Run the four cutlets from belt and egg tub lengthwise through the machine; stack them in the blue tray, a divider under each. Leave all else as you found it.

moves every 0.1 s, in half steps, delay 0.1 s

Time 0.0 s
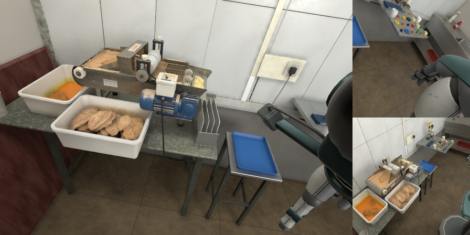C537 R560565288500600501593500538096t515488623i521606624m504606625e458484242

hold
R500496500
R500484500e500484500
R500468500e500466500
R500454500e500458500
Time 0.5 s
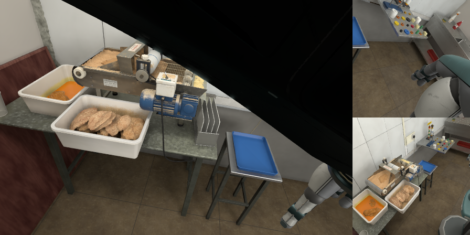C537 R560562288500600501593500538096t515488623i521606624m504606625e458483241

R500450500e497458499
R500452500e497458499
R500454500e500458500
R500458500e500458500
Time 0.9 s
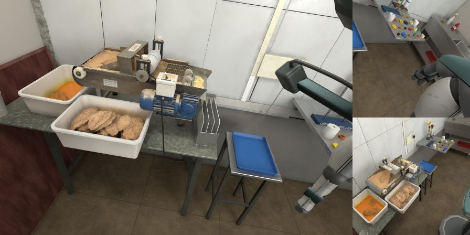C537 R560552288500600501593500538096t515488623i521606624m504606625e457474241

R500460500e500458500
R500460500e500458500
R500462500e503458501
R500468500e504458501
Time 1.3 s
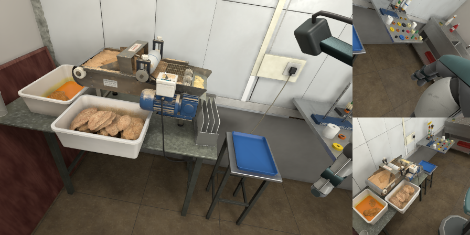C537 R560543288500600501593500538096t515488623i521606624m504606625e457464241

R500482500e505470503
hold
hold
hold
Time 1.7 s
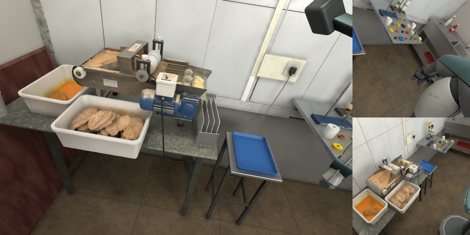C537 R560540288500600501593500538096t515488623i521606624m504606625e458458242

hold
R502500499t500501500i500499500m500499500
R511502496499500503500t500512501i500488501m500488500
R523506492496502506500t500511501i500486501
R544514485491504511500t500514501i500487500m500488500
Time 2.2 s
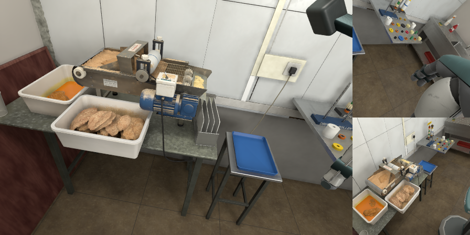C537 R561540288499600500593501537096t515491624i521602625m504603625e459458242

R564522476489504516500t500513500i500488500m500488500
R581534464486506522500t500512500i500488500m500488500
R590544455487506523500t500512500i500488500m500488500
R581546453488504521500t500511500i500488500m500488500
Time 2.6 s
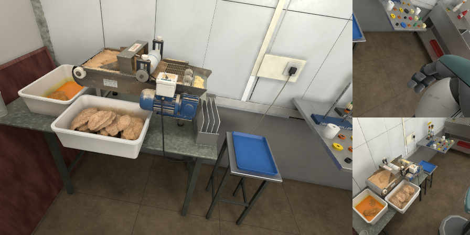C537 R573544283487599492593515534062t515508624i521584625m504586625e476457249

R564542457491504518500t500510500i500489500m500488500
R540528468495502510500t500509500i500495500m500493500
R522516478497500505500t500503500i500496500m500495500
R511508488499500503500t500503500m500497500
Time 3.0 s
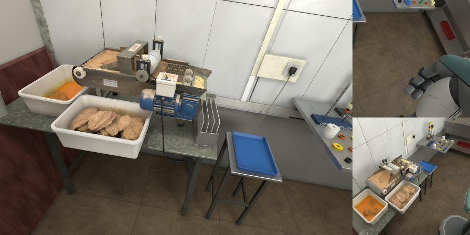C537 R587553275473595486591530530036t515520625i521571625m504573625e496460253

Ri500497500m500498500
Rt501509498i500493499m500496499
R497498499t500504499i500498499m500498499
Rt500499500i500502500m499500500
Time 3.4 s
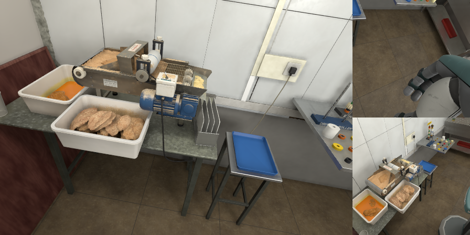C537 R588554273472595486590531529029t515524624i521567625m504569625e498461253

Rt499497501m500501501 B503500506
B507500517
B512500530
R499500504 B517501541
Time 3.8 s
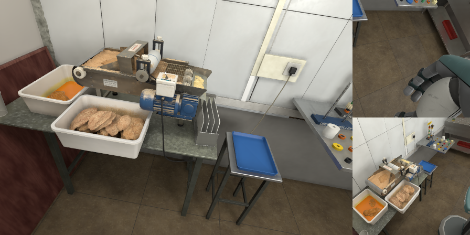C537 R587554277472595485590531531030t515525624i521569625m504569626e497461255

B522501551
R499500503 B526501560
B528502567
B530502573
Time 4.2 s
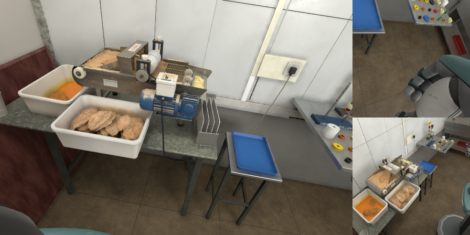C537 R579554302475595481584531544030t515525624i521569625m504569626e493461267

B532502574
B533502575
R499500503 B533502577
B531502574
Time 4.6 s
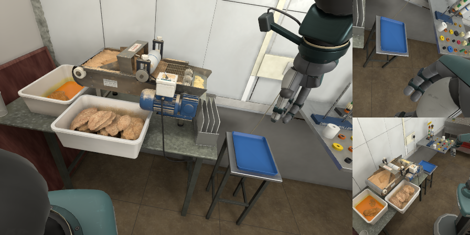C537 R559554338480595476572531562030t515525624i521569625m504569626e483461284

B529502570
B527502563
B524502555
B520501546
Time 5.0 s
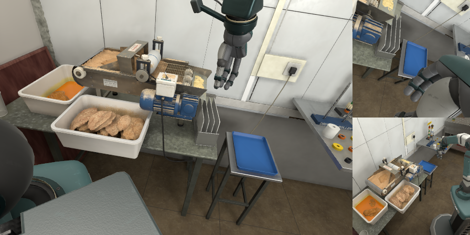C537 R533554367485595472557531576030t515525624i521569625m504569626e471461298

R501500497 B515501535
B510501524
B505501512
R502498499 B504501503
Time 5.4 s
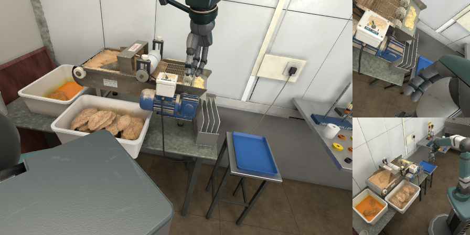C537 R517554380489595471548531582030t515525624i521569625m504569626e463461304

B509501500
B519501501
B529501500
B537500499
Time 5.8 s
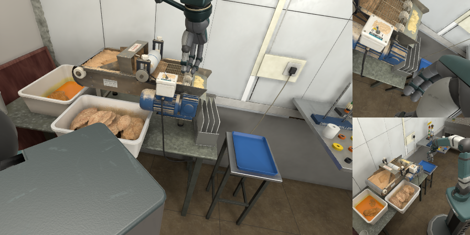C537 R513554383489595471547531583030t515525624i521569625m504569626e459461308

B545500498
B552500500
B558500501
B562500502
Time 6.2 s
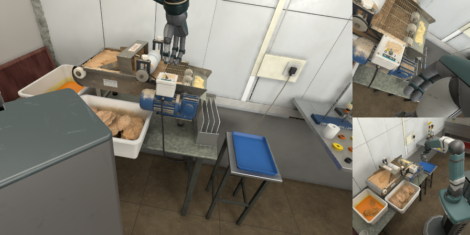C537 R500554397489595471547531583030t515525624i521569625m504569626e446461321

B566500503
B568500503
B569500503
B568500503
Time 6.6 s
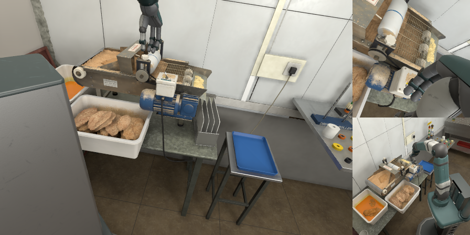C537 R479554418489595471546531583030t515525624i521569625m504569626e427461342

B566500503
B563500503
B558501504
B553501503
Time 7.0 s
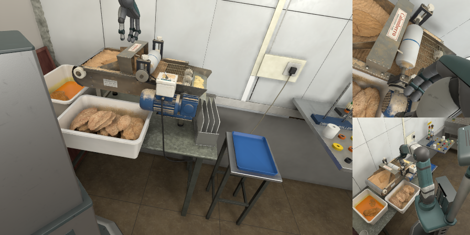C537 R458554440489595470546531583030t515525624i521569625m504569626e407461363

B546500501
B538500499
B530500501
B521500501
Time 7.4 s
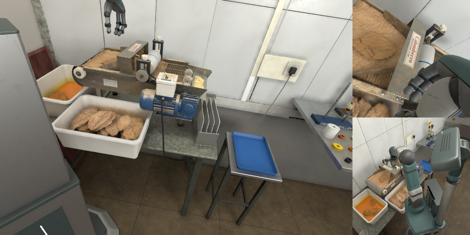C537 R443554455490595470545531584030t515525624i521569625m504569626e392461378

B511500500
hold
R503500497
hold
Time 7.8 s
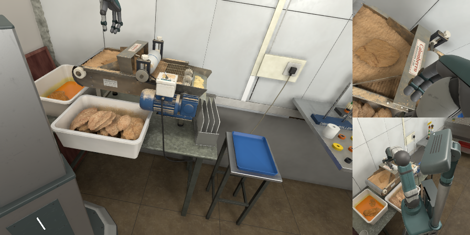C537 R439554459490595470545531584030t515525624i521569625m504569626e388461382

hold
hold
hold
hold
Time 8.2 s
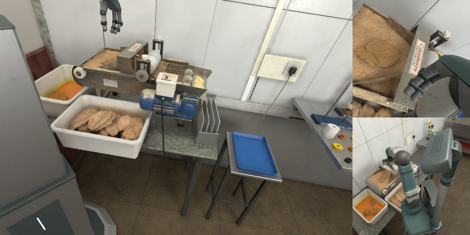C537 R439554459490595470545531584030t515525624i521569625m504569626e388461382

hold
R496508508500498500500
R491518516498496501500
R485534530496492501500
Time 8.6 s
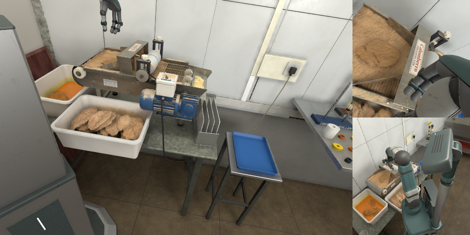C537 R438555460490595470544531584030t515525624i521569625m504569626e388461383

R477548544496488501500
R469562559494486502500
R464572567494484502500
R462576570494482502500
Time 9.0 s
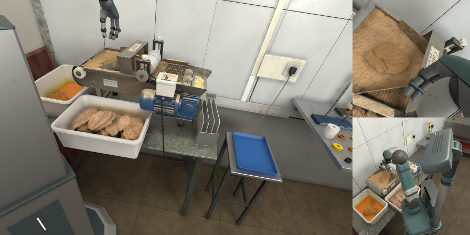C537 R434564469491594466537535586030t515525624i521569625m504569626e392465392

R460578570494482502500
R460578570494484502500
R462574568494486502500
R470568555496488501500
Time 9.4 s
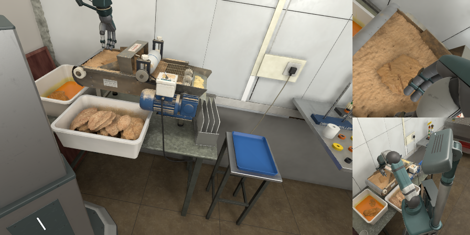C537 R426581483494592460524540588030t515525624i521569625m504569626e395475409

R479560537498492501500
R486550520
R492540509500498500500
R497532503
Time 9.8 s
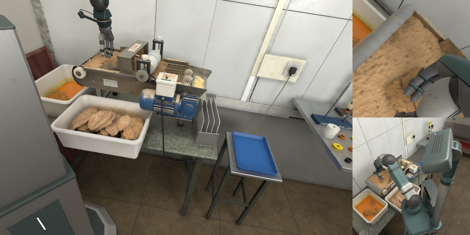C537 R421594492495590457518543589030t515525624i521569625m504569626e396484420

R501524502
R499514504501506502500
R499504509501512502500m500501500
R498502518501522504500
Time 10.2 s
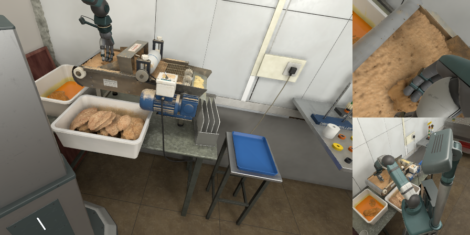C537 R421600493495590458519543588029t515525624i521568625m504568625e397487423

R496502527503532508500i500502501
R496502531503538508500i500503501
R496500531504536507500m500504501
R496500525504526505500i500504501
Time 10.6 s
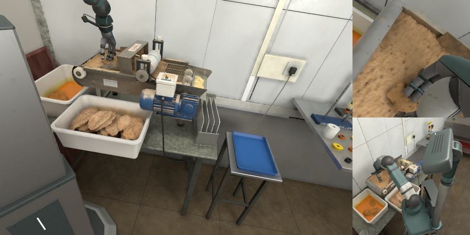C537 R420600498482590461536543583028t515524624i521567625m504567625e397490425

R497498516501518504500i500504500m500504501
R498488507m500504501
R499476503
R501462497m500501500
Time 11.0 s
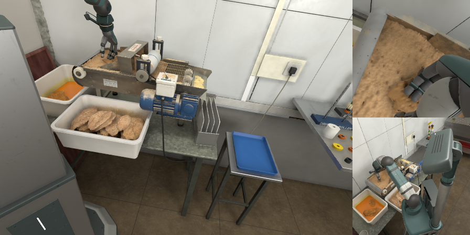C537 R419599502474590466546543578031t515524624i521570625m504570625e397491426

R503450490501496497500i500499500m500499500
R509442476501490497500i500498500m500498500
R513434464503486495500
R519420451504482492500
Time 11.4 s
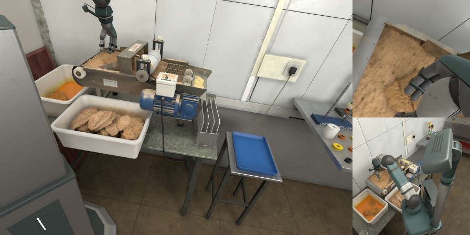C537 R420589499477591466544541580031t515524624i521570625m504570626e396485421

R526408439503480490500
R532410426503484490500
R537416416504492492500
R543428407503502495500
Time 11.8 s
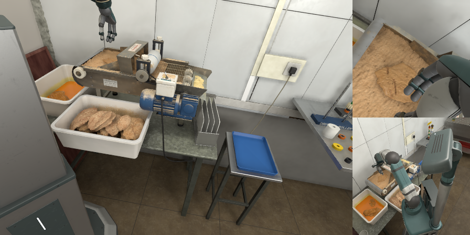C537 R426570487487593467536536586030t515524624i521569625m504570626e393472405

R546438404501508496500
R544450411501510497500
R538460424501512497500
R528472446501510497500
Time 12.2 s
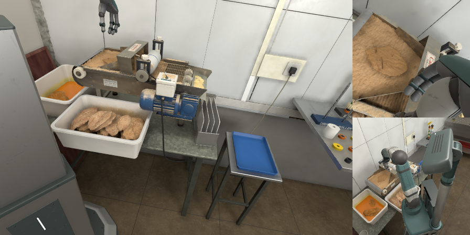C537 R435557467490595469541532586030t515524624i521569625m504570626e389462388

R519484468
R512494485
R507498496498502501500
hold
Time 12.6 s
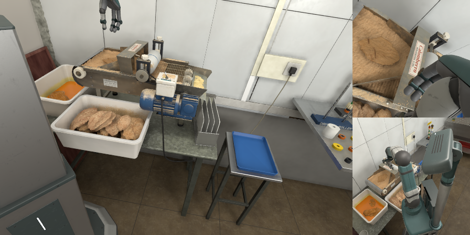C537 R438552459490595471545531584030t515524624i521569625m504570626e387460382

R500500500500500500500
R501500497
R508500491500502500500
R518502483498504501500
